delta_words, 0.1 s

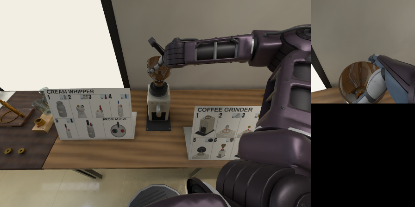R 12 327 478, -52 78 33, 54 0 84, 81, tips 13 -31 89, 18 110 90, 3 111 91, -11 111 88, -26 104 71. Base. Head -22 51. Camera 702, 0 78 63, 100 0 0

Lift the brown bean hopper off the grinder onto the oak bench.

R left 1 down 2 tipaway 0t500500500i500500500m500499500r500500500l500501499 B500500500
